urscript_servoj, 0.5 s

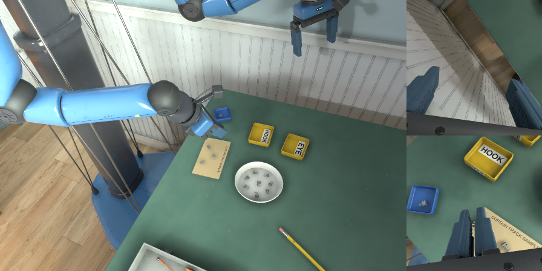R joints -30 -15 107 16 -59 152, 385 19 52, 35 47 -81, 80 -60 0, 9. L joints 14 16 103 3 -106 122, 545 319 181, 22 0 -98, -69 -70 -15, 94. Torso joints 756. Camera 624 -459 647, -34 56 -75, 89 45 -7
servoj([-0.5161, -0.2619, 1.8599, 0.2817, -1.0248, 2.6486]) # right
rq_move(230) # right
servoj([0.2447, 0.2711, 1.7945, 0.0579, -1.8532, 2.1296]) # left
rq_move(0) # left
set_torso([0.756])

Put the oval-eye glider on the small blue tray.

servoj([-0.5456, -0.2537, 1.8627, 0.2685, -1.0300, 2.6744]) # right
rq_move(237) # right
